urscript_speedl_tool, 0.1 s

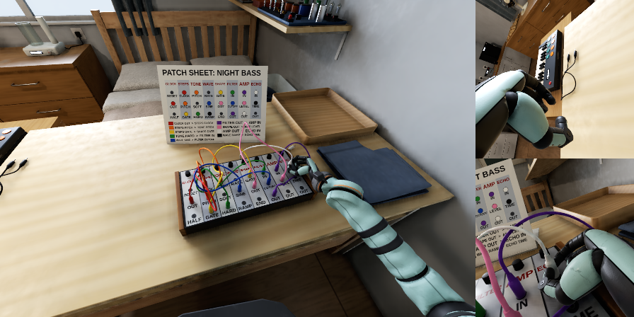R 188 464 401, -80 45 40, 43 -6 90, 1, tips 18 30 90, 15 48 91, 5 38 53. L -579 312 202, -10 99 -14, 80 0 -60, 12, tips 14 -22 91, 14 -57 91, 5 -37 62. Base. Head -9 37. Camera 1320, 2 74 68, 100 -3 0

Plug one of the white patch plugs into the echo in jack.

speedl(in_tool([-0.009, 0.002, 0.003, 0.00, 0.00, 0.00]), a=5) # right
rq_move(255) # right
set_thumb([0.000, 0.000, 0.000]) # right
set_index([0.000, 0.000, 0.000]) # right
set_middle([0.000, 0.000, 0.000]) # right
speedl(in_tool([0.000, 0.000, 0.000, 0.00, 0.00, 0.00]), a=5) # left
rq_move(216) # left
set_thumb([0.000, 0.000, 0.000]) # left
set_index([0.000, 0.000, 0.000]) # left
set_middle([0.000, 0.000, 0.000]) # left
set_base([0.000, 0.000, 0.00])
set_head([0.00, 0.00])
